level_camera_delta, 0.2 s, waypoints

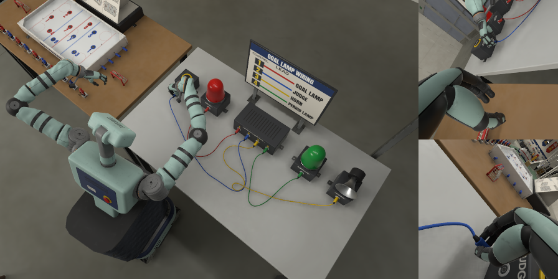R -232 1475 939, 1 100 4, -80 -1 59, 9, tips 13 29 103, 18 51 105, 4 51 105. L -623 1379 956, 9 99 5, -97 10 -21, 28, tips 13 -19 105, 18 -60 105, 3 -60 106. Base. Camera 1526, -2 91 41, 100 3 0

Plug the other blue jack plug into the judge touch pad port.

R506500507500500500491t501510497i499493497m500496498 L501499500500499500501t500500500i500500500m501500500 B500500500
